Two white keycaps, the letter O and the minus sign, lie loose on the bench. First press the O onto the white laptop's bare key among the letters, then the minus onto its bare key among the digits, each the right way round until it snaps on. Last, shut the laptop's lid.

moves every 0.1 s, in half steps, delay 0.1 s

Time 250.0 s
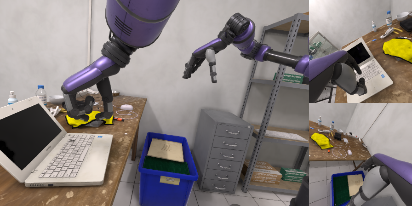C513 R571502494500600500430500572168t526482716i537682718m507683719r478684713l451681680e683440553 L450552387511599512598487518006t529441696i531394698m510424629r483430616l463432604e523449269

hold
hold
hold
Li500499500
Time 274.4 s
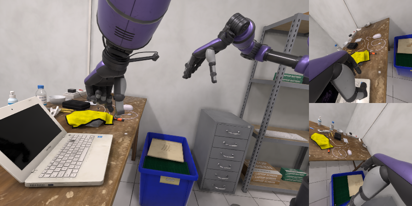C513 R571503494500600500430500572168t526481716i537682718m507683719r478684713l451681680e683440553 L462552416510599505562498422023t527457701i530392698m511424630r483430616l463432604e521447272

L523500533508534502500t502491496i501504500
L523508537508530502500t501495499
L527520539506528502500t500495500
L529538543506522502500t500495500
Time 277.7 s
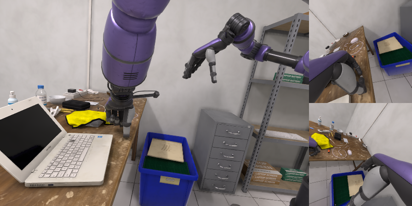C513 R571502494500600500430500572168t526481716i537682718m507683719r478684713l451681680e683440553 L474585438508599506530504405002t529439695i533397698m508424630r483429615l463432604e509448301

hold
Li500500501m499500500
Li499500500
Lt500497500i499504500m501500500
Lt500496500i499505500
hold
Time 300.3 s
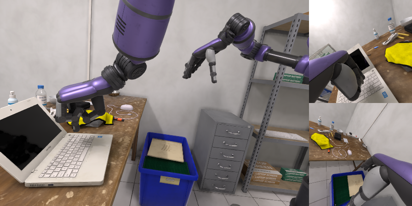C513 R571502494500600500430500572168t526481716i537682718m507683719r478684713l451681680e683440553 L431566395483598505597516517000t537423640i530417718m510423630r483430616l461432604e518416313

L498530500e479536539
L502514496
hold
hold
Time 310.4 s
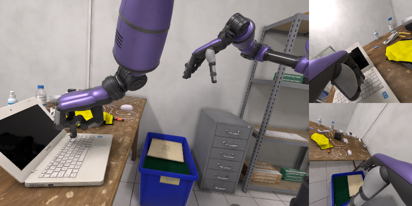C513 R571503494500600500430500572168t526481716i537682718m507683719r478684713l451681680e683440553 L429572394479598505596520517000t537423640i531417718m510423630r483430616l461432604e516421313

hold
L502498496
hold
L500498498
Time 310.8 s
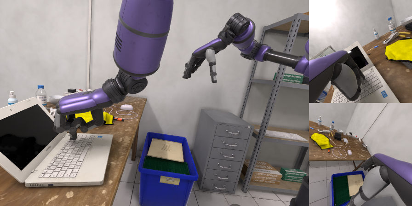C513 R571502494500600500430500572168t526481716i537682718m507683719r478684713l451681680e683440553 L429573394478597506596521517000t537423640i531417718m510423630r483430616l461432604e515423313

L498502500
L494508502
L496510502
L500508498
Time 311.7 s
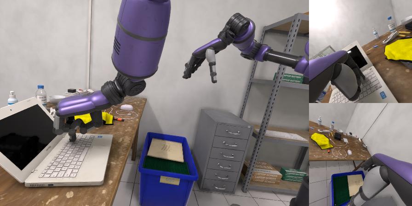C513 R571502494500600500430500572168t526481716i537682718m507683719r478684713l451681680e683440553 L428575395478597506596521517000t537423640i531418718m510423630r483430616l461432604e514424315

L502502496
L502504496500500500500i500501500
L504504496
L506504496
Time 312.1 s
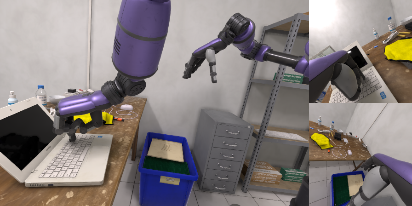C513 R572502494500600500430500572168t526481716i537682718m507683719r478684713l451681680e683440553 L428575395478597506596521517000t537423640i530417718m510423630r483430616l461432604e514424315

L506504496i500499500
L508502496
L506494496i500501500
L504486496i500502500
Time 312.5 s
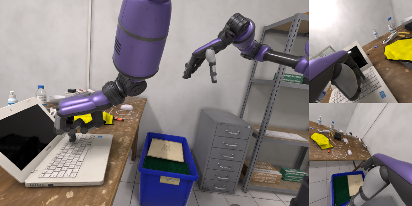C513 R572502494500600500430500572168t526481716i537682718m507683719r478684713l451681680e683440553 L429575395477597506596521517000t537423640i530414718m510423630r483430616l461432604e514424314

L502474496i500502499
L504464496500500498500i500501500
L508458494500500492500e508476516
L514454492500500486500e512470514
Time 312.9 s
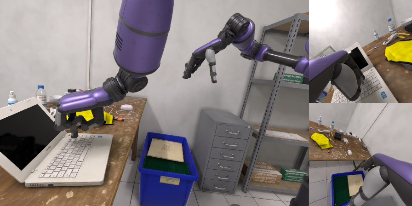C513 R571502494500600500430500572168t526481716i537682718m507683719r478684713l451681680e683440553 L429571395478597507596521517000t537423640i531419717m510423630r483430616l461432604e515422312

L520452493503500482500e516466508
L526454489503500478500
L528454489503500474500
L528454489503500472500
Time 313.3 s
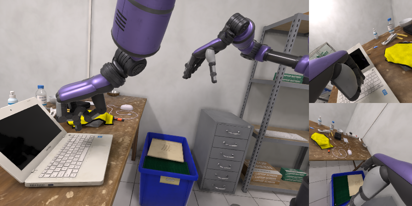C513 R571503494500600500430500572168t526481716i537682718m507683719r478684713l451681680e683440553 L434562394490599509598508517000t537423640i530418717m510423630r483430616l461432604e521414306

L524458491503500476500
L520466493501500482500
L516476494500500486500
L510484494500500490500
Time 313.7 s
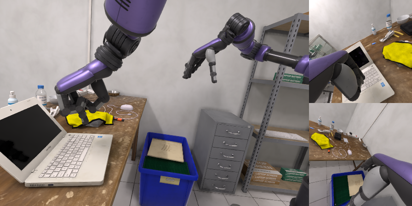C513 R571502494500600500430500572168t526481716i537682718m507683719r478684713l451681680e683440553 L441554393508599512598490517000t537423640i530418717m510423630r483430616l461432604e525409299

L506490496
L504496496
hold
hold
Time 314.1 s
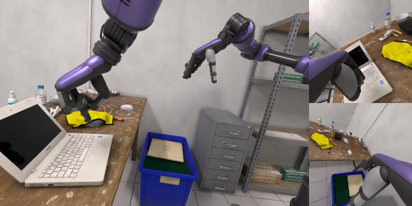C513 R571502494500600500430500572168t526481716i537682718m507683719r478684713l451681680e683440553 L442552393512598512598486517000t537423640i530418717m510423630r483430616l461432604e526409298

hold
hold
L496506500498500506500
L488516502498500512500
L482530505495498520500
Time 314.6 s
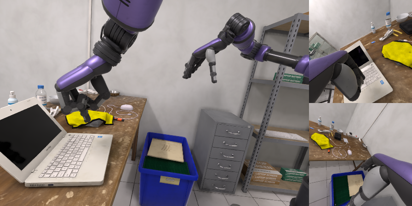C513 R572502494500600500430500572168t526481716i537682718m507683719r478684713l451681680e683440553 L442552393511599512598488517000t537423640i530418717m510423630r483430616l461432604e526409299

L476538507495498526500
L474544509495500530500
L474548509497500532500
L478552509497500528500
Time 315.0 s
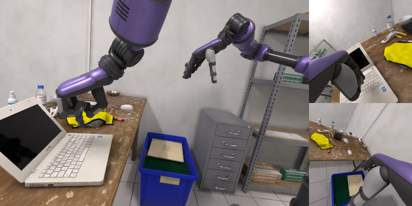C513 R571503494500600500430500572168t526481716i537682718m507683719r478684713l451681680e683440553 L435560394494600507598505517000t537423640i530418717m510423630r483430616l461432604e522411309

L484550508499500520500
L492540504502500512500e471546551
L498528500e479534541
L500514496
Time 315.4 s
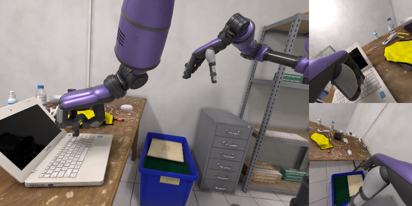C513 R571503494500600500430500572168t526481716i537682718m507683719r478684713l451681680e683440553 L430571396479598505596520517000t537423640i530418717m510423630r483430616l461432604e516419317

hold
hold
L502496498
hold
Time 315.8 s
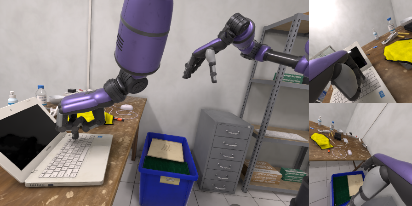C513 R571502494500600500430500572168t526481716i537682718m507683719r478684713l451681680e683440553 L430573396478597506596520517000t537423640i530418717m510423630r483430616l461432604e515421317

L496502500
L492508502498502502500
L496510500
L502508498
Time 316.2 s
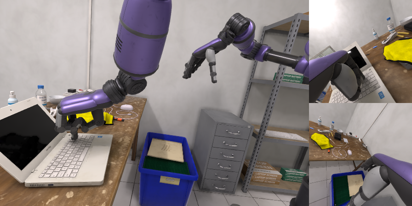C513 R571502494500600500430500572168t526481716i537682718m507683719r478684713l451681680e683440553 L429575397478597505596521516000t537423640i530418717m510423630r483430616l461432604e515422318

hold
L502500498i500497501
L498500498
hold
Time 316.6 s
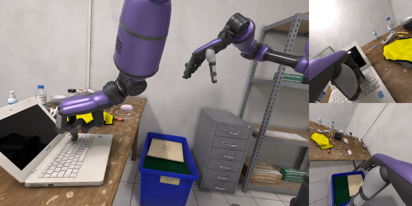C513 R571502494500600500430500572168t526481716i537682718m507683719r478684713l451681680e683440553 L429575397477597505596521516000t537423640i531418717m510423630r483430616l461432604e514423319

L496500496i499496501
hold
L498500496
Li499495502
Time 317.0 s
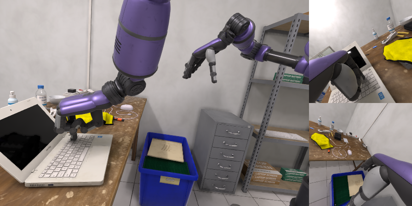C513 R571502494500600500430500572168t526481716i537682718m507683719r478684713l451681680e683440553 L428575397478597506596521516000t537423640i531418717m510423630r483430616l461432604e514423319

L500492496
L502484496i499495502
L502474498
L504464498500500498500i500502499e503486522
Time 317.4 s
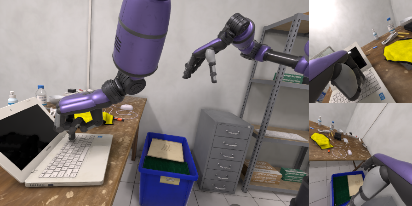C513 R571503494500600500430500572168t526481716i537682718m507683719r478684713l451681680e683440553 L428574396478597506596521516000t537423640i529413719m510423630r483430616l461432604e514422318

L508456494502500492500i500502499e510476516
L514452490502500488500e514470506
L520454485503498482500
L524454485503498476500
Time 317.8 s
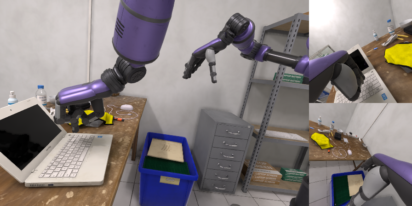C513 R571503494500600500430500572168t526481716i537682718m507683719r478684713l451681680e683440553 L430565396484598508598515517000t537423640i530419717m510423630r483430616l461432604e518416313

L528454485503500474500
L528454485503500474500
L526460485501500476500
L522466489501500480500
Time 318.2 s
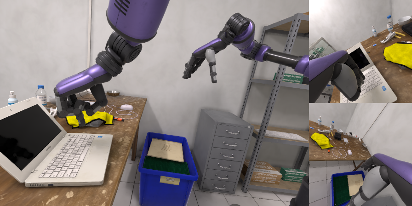C513 R571502494500600500430500572168t526481716i537682718m507683719r478684713l451681680e683440553 L438556393502599511598496517000t537423640i531419717m510423630r483430616l461432604e524408305

L514476492500500486500
L510484494500500490500
L506492494
hold
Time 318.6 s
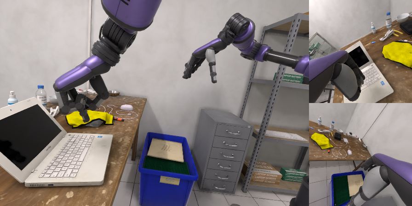C513 R571503494500600500430500572168t526481716i537682718m507683719r478684713l451681680e683440553 L441552392512599512598486517000t537423640i531419717m510423630r483430616l461432604e526407300

hold
hold
L496506500500500506500
L490516502498500512500
L484530504495500520500e470522557
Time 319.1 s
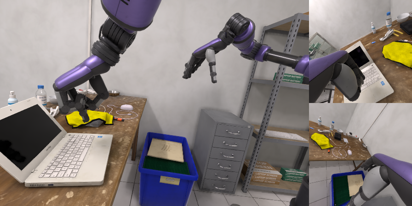C513 R571502494500600500430500572168t526481716i537682718m507683719r478684713l451681680e683440553 L440552392510599512598488517000t537423640i531419717m510423630r483430616l461432604e526407301

L478540505495500526500e461544551
L476548505495500530500e456552557
L476550505497500532500e458552567
L482548509499500528500e460554565
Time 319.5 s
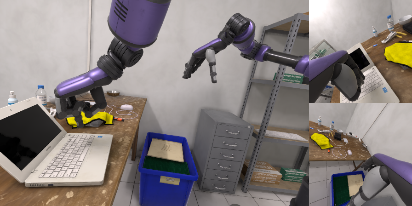C513 R571502494500600500430500572168t526481716i537682718m507683719r478684713l451681680e683440553 L434561393493600507598505517000t537423640i531419717m510423630r483430616l461432604e521412307

L486548506499500520500e462556561
L492542502500500510500
L498532498502500504500
L502514498
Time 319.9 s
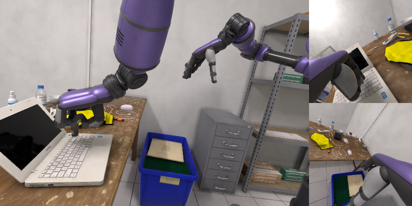C513 R571502494500600500430500572168t526481716i537682718m507683719r478684713l451681680e683440553 L429571395479598505597520517000t537423640i531419717m510423630r483430616l461432604e516420315

hold
hold
hold
L496504498
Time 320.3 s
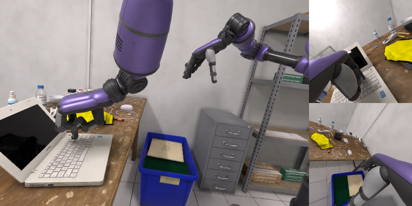C513 R571502494500600500430500572168t526481716i537682718m507683719r478684713l451681680e683440553 L429573395478597506596521517000t537423640i531419717m510423630r483430616l461432604e515422315

L492510500
L494510500
L498506498500500502500
L502504496
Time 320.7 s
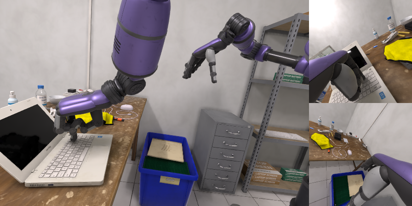C513 R571503494500600500430500572168t526481716i537682718m507683719r478684713l451681680e683440553 L428575396479598506596520517000t537423640i531419717m510423630r483430616l461432604e514424316

L502510496
L502514496
L502518496i499495502
L502522496
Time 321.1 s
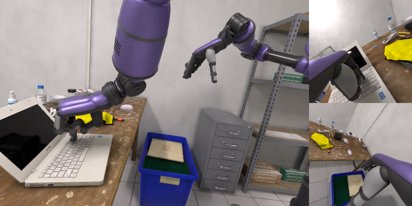C513 R572502494500600500430500572168t526481716i537682718m507683719r478684713l451681680e683440553 L428576396477597506596522517000t537423641i531420717m510423630r483430616l461432604e513425316

L502526496i499494502
Li499494502
Li499493502
hold
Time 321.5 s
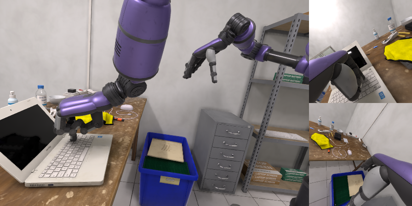C513 R572502494500600500430500572168t526481716i537682718m507683719r478684713l451681680e683440553 L428576396476597506596522517000t537423640i530419717m510423630r483430616l461432604e513425316

Li499492502
L500520496
L500506496i498491503e493506536
L500488496i498490503e499494530
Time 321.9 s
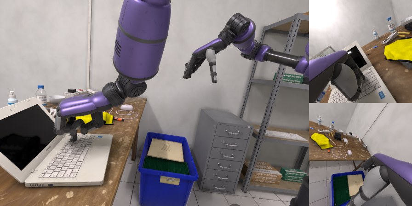C513 R572502494500600500430500572168t526481716i537682718m507683719r478684713l451681680e683440553 L428576396477597506596522517000t537423641i531419717m510423630r483430616l461432604e513426316

L502462496500500496500e505480518
L508436494500500492500e514466506
L518430493500500486500i500499500e518458503
L528444489501500480500i500503499e518462503
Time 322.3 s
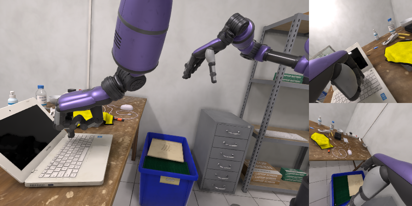C513 R571502494500600500430500572168t526481716i537682718m507683719r478684713l451681680e683440553 L429569396480598507597519517000t537423640i529409720m510423630r483430616l461432604e516420313

L530452487503500474500i501504499e520464499
L534450485505500470500
L534448487505500472500i500503499
L530454491503500476500i500503499
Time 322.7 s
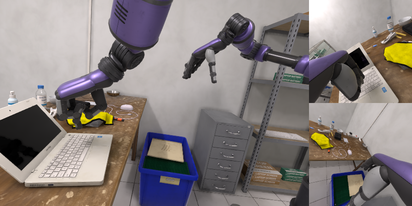C513 R571503494500600500430500572168t526481716i537682718m507683719r478684713l451681680e683440553 L437559394498599510599501517000t537423640i530413719m510423630r483430616l461432604e523411304

L522470493501500482500i500503499
L514484494498500488500i500503499
L506490494498500494500i500501500
hold
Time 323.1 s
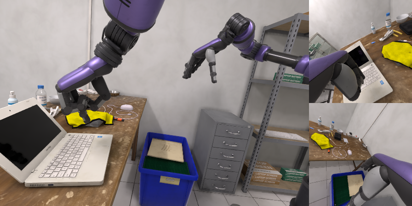C513 R571503494500600500430500572168t526481716i537682718m507683719r478684713l451681680e683440553 L442552393511599512598487517000t537423640i530417718m510423630r483430616l461432604e526409298

Li500499500
hold
hold
Li500501500
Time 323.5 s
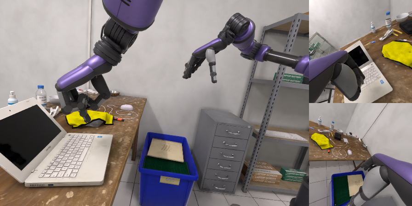C513 R571502494500600500430500572168t526481716i537682718m507683719r478684713l451681680e683440553 L442552392512599512598486517000t537423640i530417718m510423630r483430616l461432604e526409298

Rt501500500i500501500 Li500500501
Rt530515504i501512495m500506500r500501500
Rt583567493i504536482m500529495r499514496l498503498
Rt601618463i508561460m500554483r496538484l493511493
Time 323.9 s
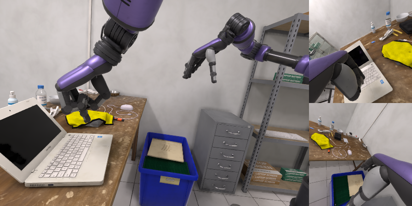C513 R571502494500600500430500572168t535485718i537683718m507685719r478684713l451681680e683440553 L443552392512599512598486517000t537423640i530416718m510423630r483430616l461432604e526409298

Rt560648429i508554459m501566467r494546477l486523482
Rt487632423m501544473r494538476l483528475
Rt459579453i502511488m501521483r495530475l486526473
Rt476525487i501507492m500510490r498513489l493509490
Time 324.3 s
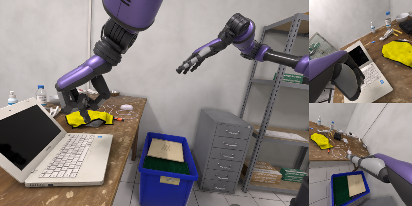C513 R571502494500600500431500572074t632650647i545742680m508757689r472734689l438699667e683440553 L443552392512599512598486517000t537423640i530416718m510423630r483430616l461432604e526409298

Rt491500505i502503497m500492507r500501500l497504495
Rt494486517i504487512m500410539r502456529l500487510
Rt481476525i504462528m501327503r508362521l510425525
Rt466469524i503453530m502336425r512329449l526367488
